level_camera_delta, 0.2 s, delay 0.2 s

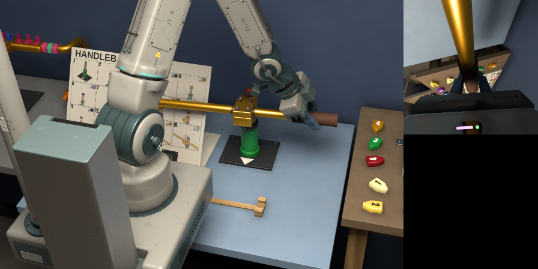R 229 891 1145, 56 82 7, 26 -25 93, 31. Base. Camera 1860, -4 63 78, 100 6 0

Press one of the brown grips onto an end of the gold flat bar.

R505502501501498503490 B500500500
